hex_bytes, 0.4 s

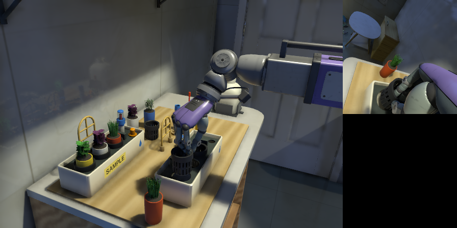R 59 378 630, 0 100 0, -81 0 -58, 3, tips 15 38 121, 23 57 122, 7 55 123, -8 29 64, -17 31 56. Camera 519, 1 41 91, 100 -3 0

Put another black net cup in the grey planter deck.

81B7F196575C7D47FFFFF800800800800800800800800800800800800800800800
